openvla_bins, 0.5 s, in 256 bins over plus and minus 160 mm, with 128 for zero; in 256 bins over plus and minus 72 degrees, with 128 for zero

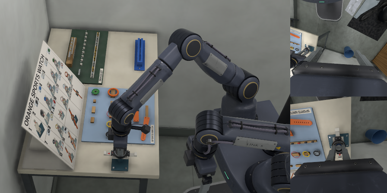R -91 196 1560, -6 66 75, -2 75 -66, 19. L 147 225 1230, -6 66 75, 25 74 -63, 110. Base. Camera 1384, 6 -66 -75

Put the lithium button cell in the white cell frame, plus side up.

128 128 128 128 128 128 79 128 128 128 128 128 128 255 128 128 128
